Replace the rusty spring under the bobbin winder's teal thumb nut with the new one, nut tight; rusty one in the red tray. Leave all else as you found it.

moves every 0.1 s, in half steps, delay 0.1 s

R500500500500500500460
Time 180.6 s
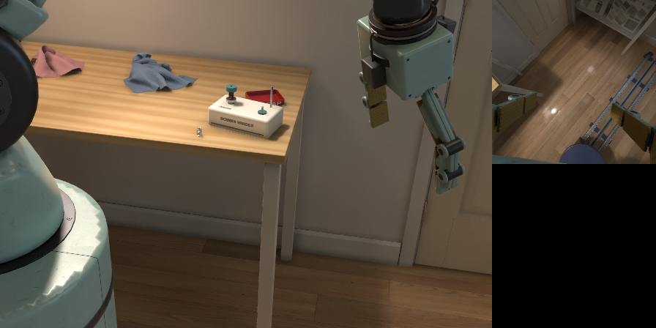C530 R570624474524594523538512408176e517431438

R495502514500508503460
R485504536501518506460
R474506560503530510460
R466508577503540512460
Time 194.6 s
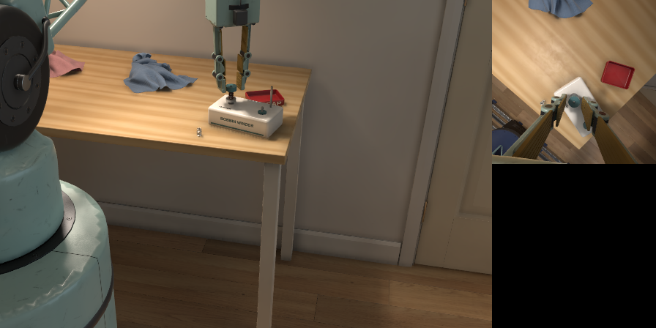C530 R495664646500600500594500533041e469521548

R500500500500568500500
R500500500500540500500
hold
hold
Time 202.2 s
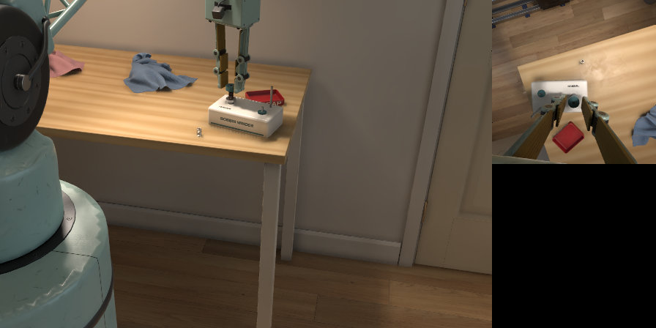C530 R495664646500600500423500564041e469520547

R500500500500580500500
R500500500500578500500
R500500500500578500500
R500500500500580500500
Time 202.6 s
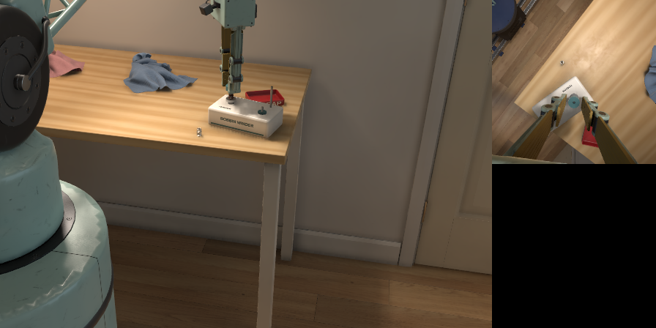C530 R495664647500600500473500596041e469520547

R500500500500580500500
R500500500500580500500
R500500500500578500500
R500500500500578500500
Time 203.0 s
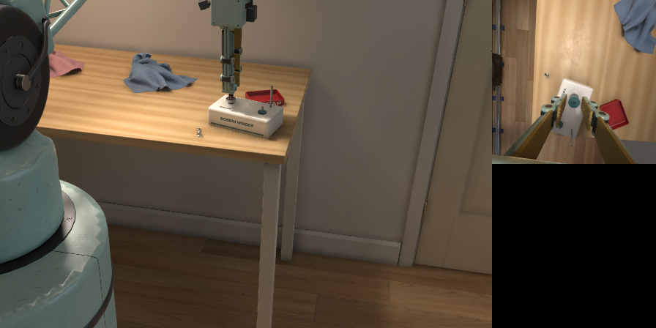C530 R495664646500600500532500595041e469520547

R500500500500580500500
R500500500500580500500
R500500500500578500500
R500500500500578500500
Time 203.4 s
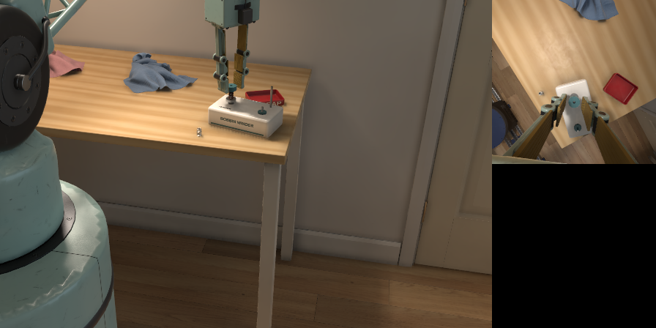C530 R495664646500600500580500560041e469520547

R500500500502580501500
R500500500502580501500
R500500500500570500500
R500500500500540500500
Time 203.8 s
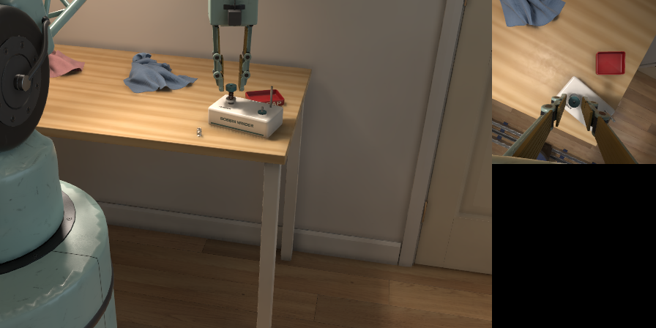C530 R495664646500600501600500505041e469520547

hold
hold
hold
R499502502499496502477
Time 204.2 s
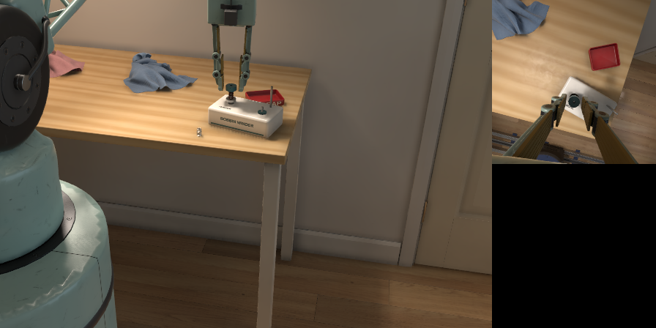C530 R495664646500600501600500494041e469520547

R499500502500490500500
R500502500500472500500
R498498499500454500500
R500500500500436500500
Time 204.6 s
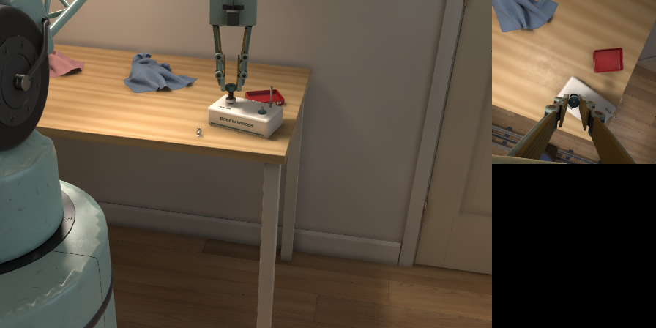C530 R495664647500600501600500509029e470520547

R500500500500426500500
R500500500500422500500
R500500500500420500500
R500500500500420500500
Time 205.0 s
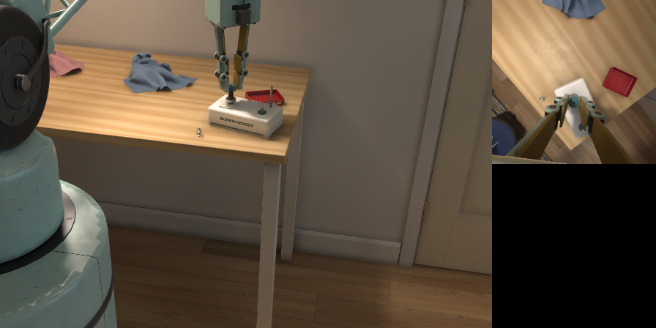C530 R495664647500600500580500560028e470520547

R500498500500420500500
R500500500500422500500
R500500500501420498500
R500500500501420498500
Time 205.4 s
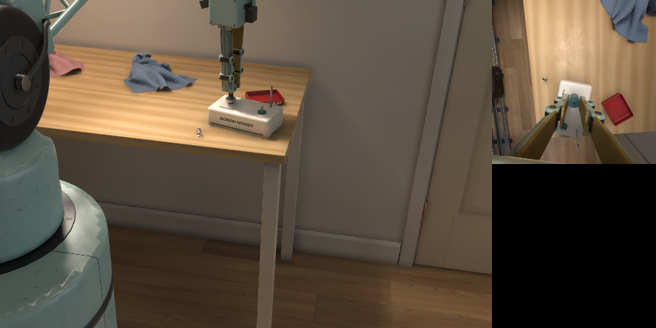C530 R495664647499600500532500595028e470521547

R500498500500422500500
R500498500500422500500
R500500500501420498500
R500500500500420500500
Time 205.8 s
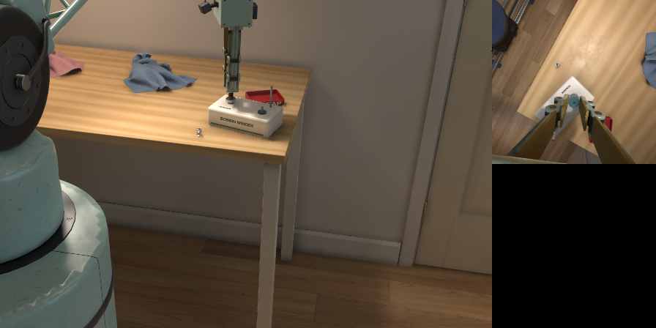C530 R495664647500600500473500596028e469521548

R500498500500420500500
R500498500500422500500
R500500500500422500500
R500500500502420501500
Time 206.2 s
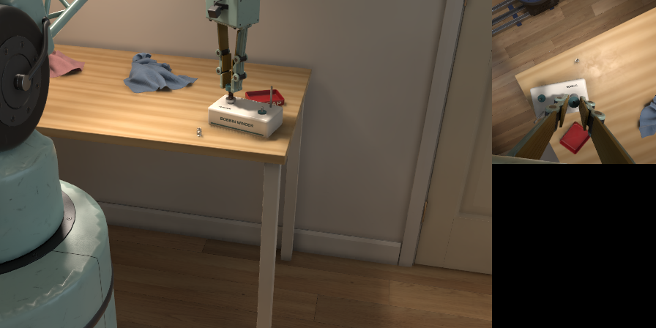C530 R495664647500600500424500564028e469521548

R500498500502420501500
R500498500502420501500
R500498500500422500500
R500500500500422500500
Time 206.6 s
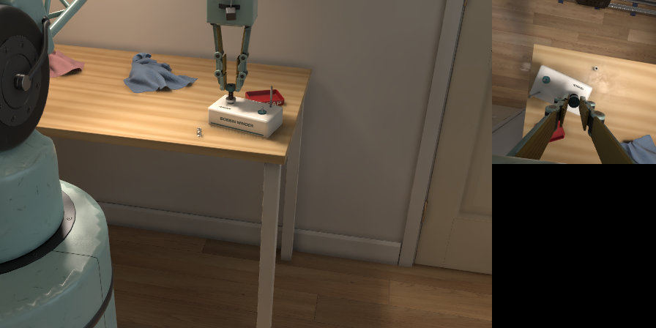C530 R495664647500600500400500510028e469521548

R500498500502420501500
R500498500500420500500
R500498500500420500500
R500500500500420500500
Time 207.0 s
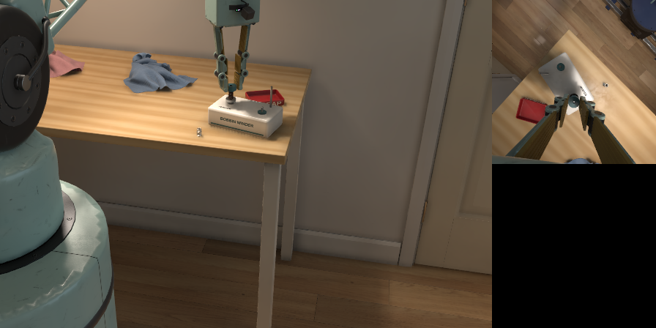C530 R495664647500600500412500452028e469520547

R500498500500420500500
R500498500500422500500
R500498500500422500500
R500500500500422500500
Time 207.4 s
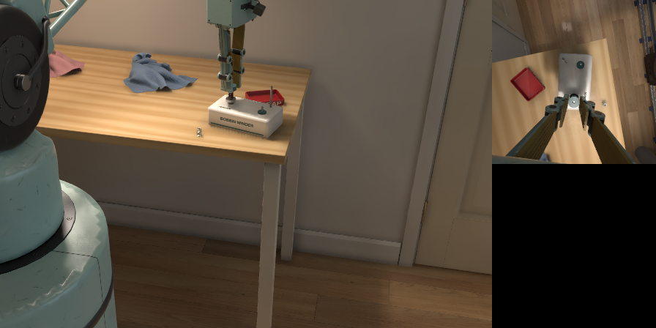C530 R495664647500600500455500411028e469520547

R500500500500420500500
R500498500500420500500
R500498500500420500500
R500498500500420500500
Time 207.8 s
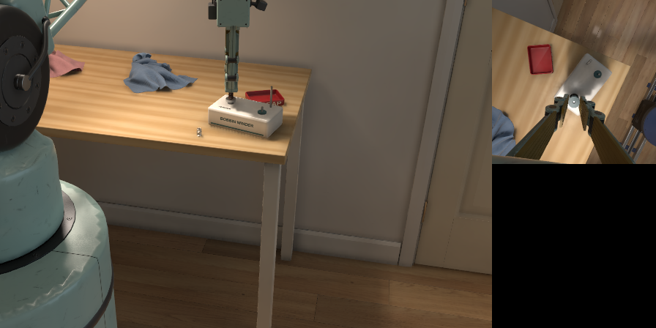C530 R495664647500600500513500401028e469520547

R500500500500420500500
R500498500500422500500
R500498500500422500500
R500498500500420500500
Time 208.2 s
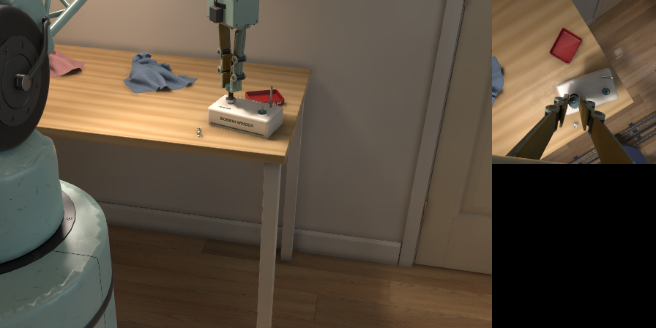C530 R495664647500600500566500425028e469520547

R500500500500430500500
R500500500500460500500
hold
hold
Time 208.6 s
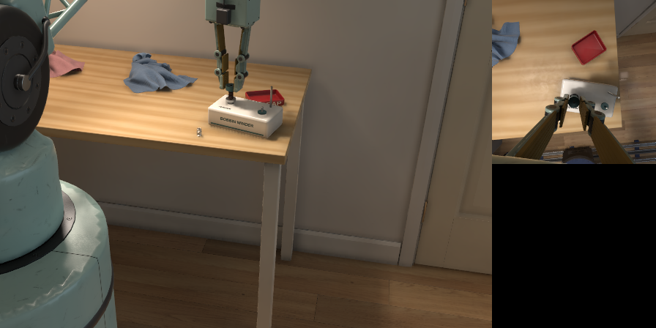C530 R495664647500600500591500458028e470521547

R500500500500504500512
R500500500500510500500
R500500500500528500500
R500500500500546500500
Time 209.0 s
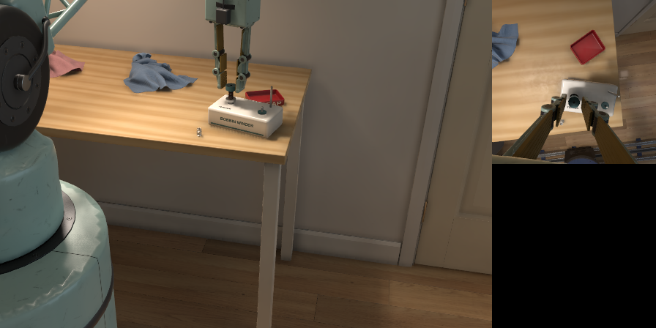C530 R495664647499600500588501453041e470520547

R500500500500562500500
R500500500500574500500
R500500500500580500500
R500500500500580500500
